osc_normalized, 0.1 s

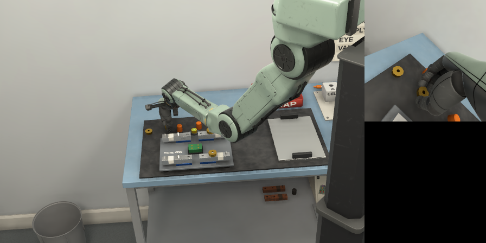R 763 -136 50, 0 0 -100, 84 -54 0, 20, tips 20 36 148, 31 75 150, 7 74 150, -14 50 69. Base. Camera -502 911 1222, 61 -54 -58, -70 -71 -8

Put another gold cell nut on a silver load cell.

[-0.064, 0.046, 0.083, 0.000, -0.003, 0.007, 0.92, -0.003, 0.018, -0.007, -0.004, -0.009, -0.005, 0.001, -0.014, -0.005, 0.000, 0.006, -0.005, 0.000, 0.000, 0.000]
